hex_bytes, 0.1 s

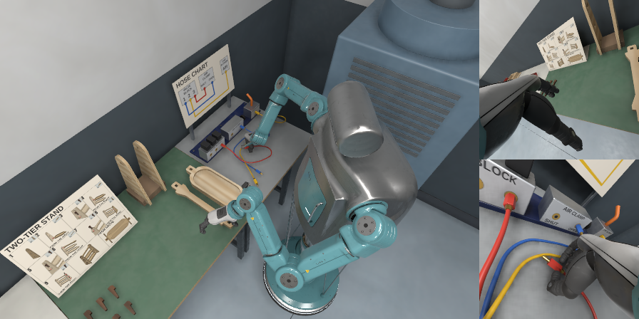R 44 1318 1113, -5 100 -1, -25 0 97, 11, tips 17 29 106, 17 66 107, 7 43 74. L -77 1029 493, 0 100 0, 99 0 14, 96, tips 15 12 123, 21 -106 124, 4 -106 125. Base. Camera 1315, 0 79 62, 100 0 0

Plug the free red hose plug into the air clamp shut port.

802800804800800800F14800800800800800800800800800800800800800800800000800800800800800800800800800800800800
